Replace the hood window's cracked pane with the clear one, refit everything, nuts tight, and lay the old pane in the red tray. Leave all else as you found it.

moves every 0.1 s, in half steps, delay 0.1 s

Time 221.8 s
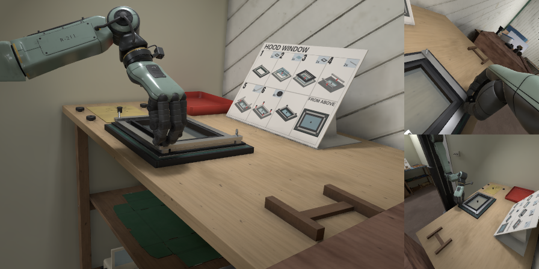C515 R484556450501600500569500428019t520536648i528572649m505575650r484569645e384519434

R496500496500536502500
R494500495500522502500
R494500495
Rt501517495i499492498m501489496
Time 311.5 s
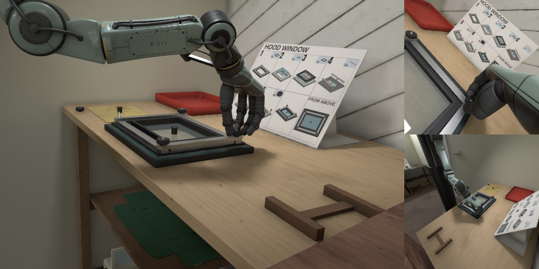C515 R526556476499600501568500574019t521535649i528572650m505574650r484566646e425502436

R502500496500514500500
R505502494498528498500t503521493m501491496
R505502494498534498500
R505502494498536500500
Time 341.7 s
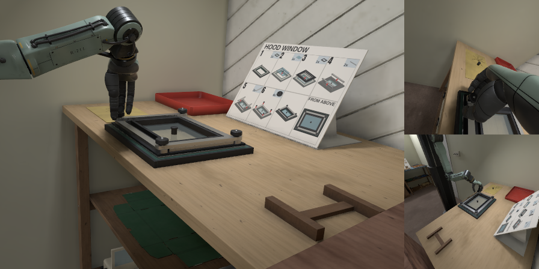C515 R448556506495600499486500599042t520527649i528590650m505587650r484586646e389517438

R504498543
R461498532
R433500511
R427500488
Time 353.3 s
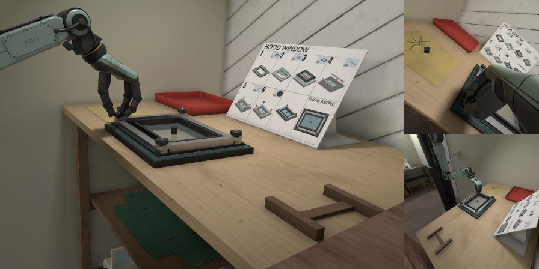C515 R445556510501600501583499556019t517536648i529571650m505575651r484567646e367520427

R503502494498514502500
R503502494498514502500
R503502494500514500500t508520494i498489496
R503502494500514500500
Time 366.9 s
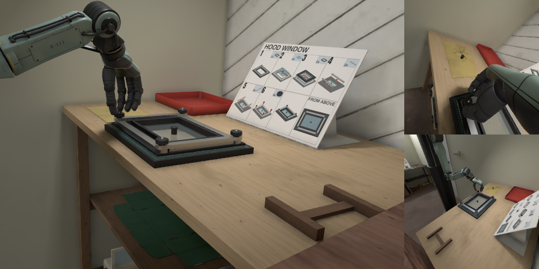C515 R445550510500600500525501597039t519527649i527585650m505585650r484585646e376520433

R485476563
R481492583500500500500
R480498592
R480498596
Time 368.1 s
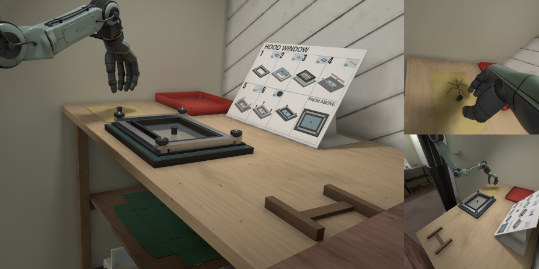C515 R433549566500600498526501597039t519527649i527585650m505585650r484585646e388511464

R497544514
R500530500
R500514496
R502504498
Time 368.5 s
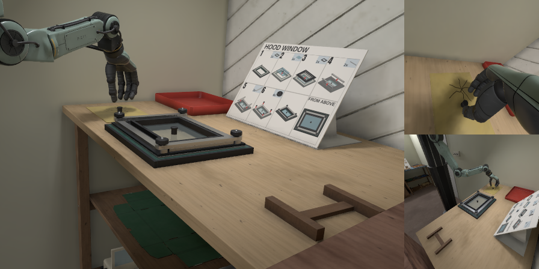C515 R432556569500600499526501597039t519527649i527585650m505585650r484585646e388511465

hold
R500500500
R500504500
R500512500
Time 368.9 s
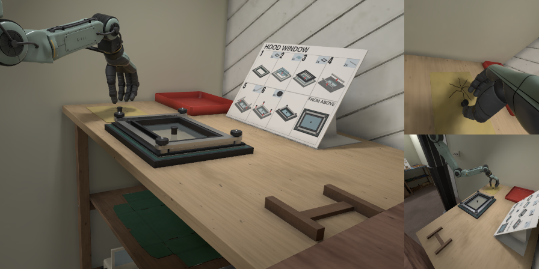C515 R432557569500600500526500596039t519527649i527585650m505585650r484585646e388511464

R500522498
R502530498502498500500
R502532500
R502526500
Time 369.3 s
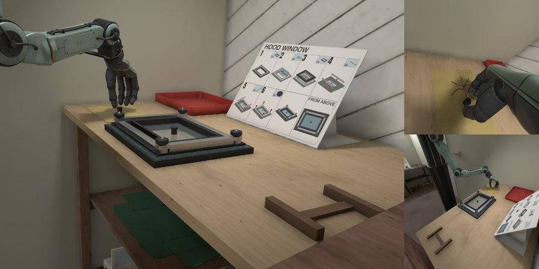C515 R433562569500600500525500597039t519527649i527585650m505585650r484585646e388511463

R500516498
R500508498
R500502500
hold
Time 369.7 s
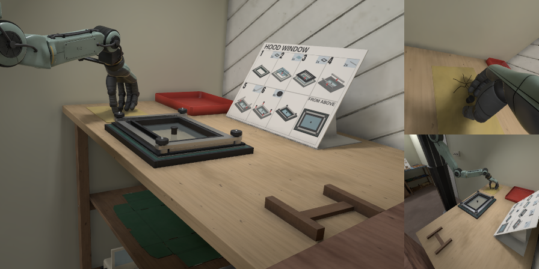C515 R433566569500600500525500597039t519527649i527585650m505585650r484585646e387511463

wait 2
Rt500502500i500498500m500498500r500498500
Rt500505500i500494500m500494500r500495500
Ri500494500r500494500
Rt500505500i500494500m500494500r500494500
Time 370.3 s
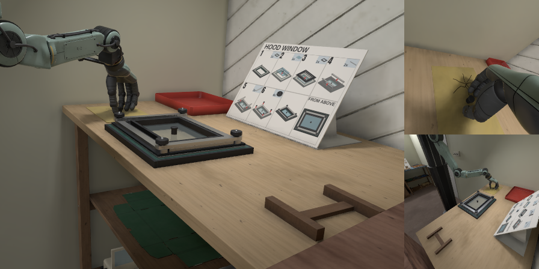C515 R433565569500600501525499597035t519529649i527583650m505583650r484583646e387511463

Rt500504500i500494500m500494500r500494500
Rt500504500i500494500m500494500r500494500
Rt500504500i500493500m500494500r500494500
Rt500504500i500493500m500494500r500494500
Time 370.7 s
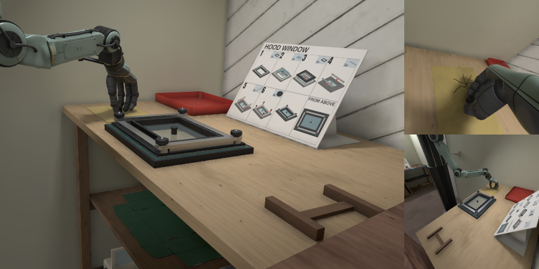C515 R433565569500600501525499597020t519535649i527574650m505574650r484574646e387511463

Rt500505500i500493500m500494500r500494500
Rt500505500i500498499m500494499r500494500
Rt500500499m500494500r500494500
Rt500502499i500496499m500499499r500494500
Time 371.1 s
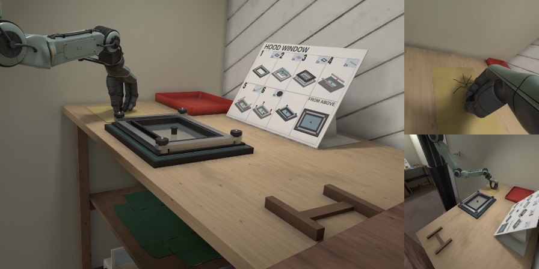C515 R433565569500600500525499597011t519539649i527569651m505568650r484568646e387511463

Rt501506498i500493499m501499499r500495500
Rt501509498i500493499
R500496500
R500488500m500498499
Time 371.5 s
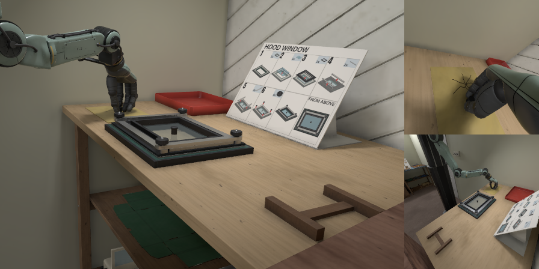C515 R433566569500600500525500597009t519539649i527567651m505567650r484561646e387511463

R500478500t501508498
R500460500
R500442500t501509498i499494498
R500434500i499493498
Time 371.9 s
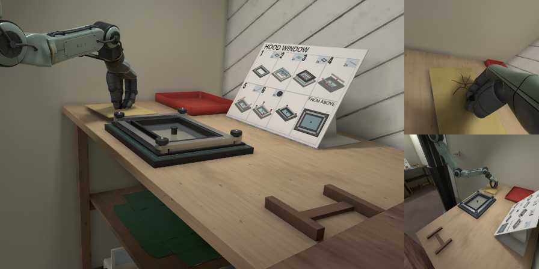C515 R433559569500600501525499597009t519540648i528567651m505567650r484561646e388511463

R500438498t501510497i499493497
R500452500
R500468500
R500484500m500497499
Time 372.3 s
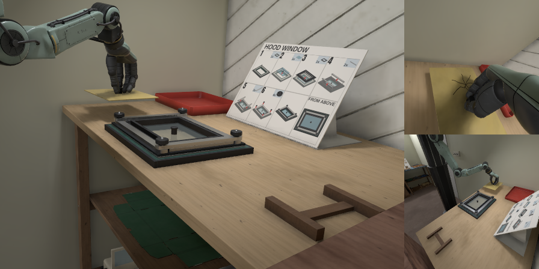C515 R433548569500600501525499597008t519540648i527567650m505567650r484561646e388510465

R500494500
hold
hold
B503500500
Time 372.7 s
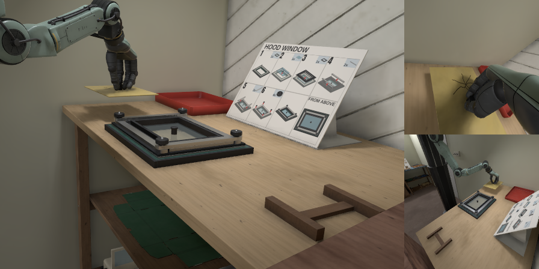C515 R433546569500600501525499597008t519540648i527567650m505567650r484561646e389510465

R500498500 B511500500
B523500500
B536500500
B545500501
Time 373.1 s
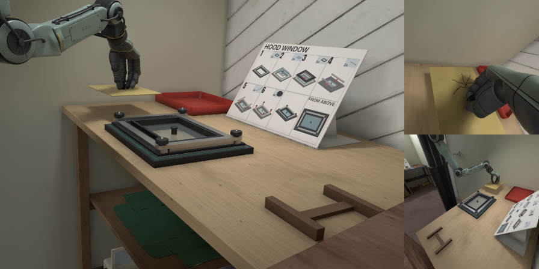C515 R437545571501600501526499597008t519540648i527567650m505567650r484561646e393510468

B550500501
B552500501
B551500500
B545500500
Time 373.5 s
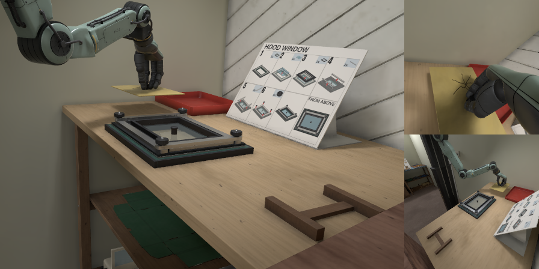C515 R456546581500600500525500597008t519540648i527567650m505567650r484561646e412510478

B537500500
B525500500
B512500500
hold
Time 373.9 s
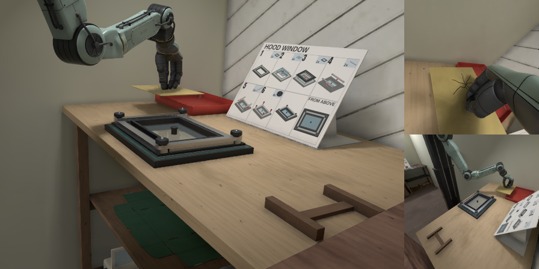C515 R472546590500600500525500597008t519540648i527567650m505567650r484561646e427510486

hold
hold
hold
R511502509
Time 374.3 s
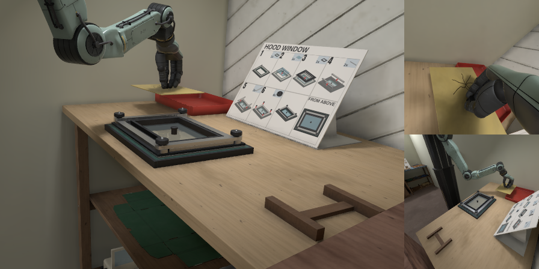C515 R471545589500600501525499597008t519540648i527567650m505567650r484561646e427510486

R518498518
R533496532
R548498545
R563500557500500500500
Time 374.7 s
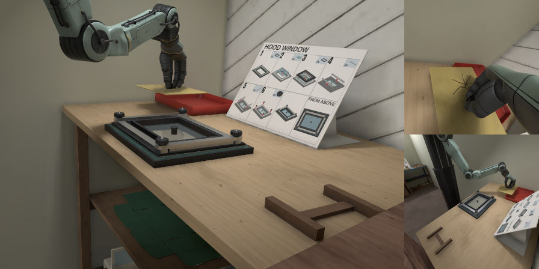C515 R477546595500600500525500597008t519540648i527567650m505567650r484561646e433505493

R568500563
R562500559
R557502552
R548516543502498498500
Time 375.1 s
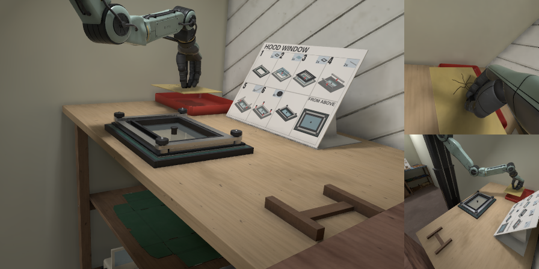C515 R489546606499600499525501597008t519540648i527567650m505567650r484561646e441496504

R535534532
R520554518
R507564507
R500556502
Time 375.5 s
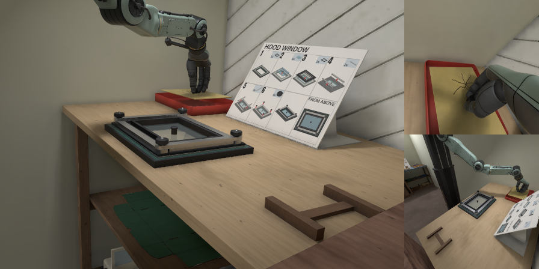C515 R497556614499600499524501597008t519540648i527567650m505567650r484561646e449483513

R500540500
R500526500
R500520498
R500512498
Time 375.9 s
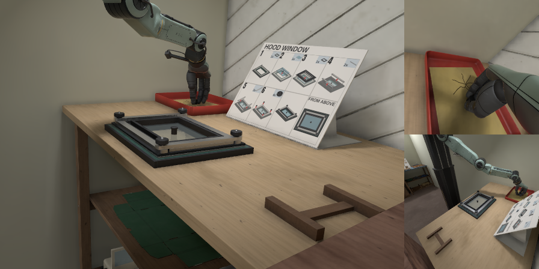C515 R497564614500600500524500597008t519540648i527567650m505567650r484561646e450480515

hold
R500504498498500500500
hold
hold
